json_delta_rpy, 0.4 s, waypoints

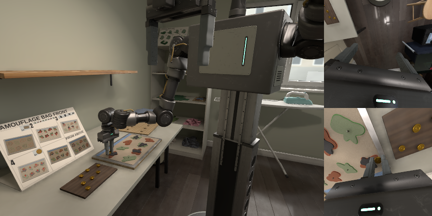R 377 -492 65, 0 1 -100, 98 20 0, 19. L 550 99 540, 0 0 -100, 0 100 0, 110. Base. Camera 803 311 524, -70 -67 -23, -70 72 2

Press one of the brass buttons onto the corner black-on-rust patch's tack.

{"right": {"position": {"x": -35.0, "y": -35.0, "z": -4.5}, "rotation": {"roll": -0.3, "pitch": 0.2, "yaw": 0.0}, "grip": 0.00}, "left": {"position": {"x": 0.3, "y": 0.4, "z": -0.2}}}
